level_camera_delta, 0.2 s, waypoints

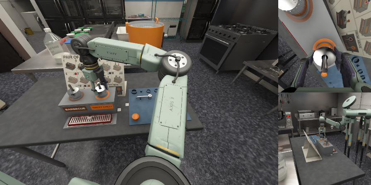R -222 377 417, 0 100 0, 41 0 91, 56. Base. Camera 1335, 0 69 72, 100 0 0

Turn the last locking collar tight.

R500500500500557500492
